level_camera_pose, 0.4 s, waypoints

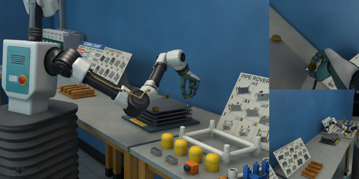R 262 471 1944, 0 100 0, 76 0 65, 24, tips 15 25 124, 24 64 126, 6 64 125, -10 42 56, -22 42 51. Base. Camera 615, 0 22 98, 100 0 0
R565618736500600500576500565024t500500500i500500500m500500500r500500500l500500500 B500500500

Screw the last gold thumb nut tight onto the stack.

R566618736500600500576500565009t501515496i499492498m500494498
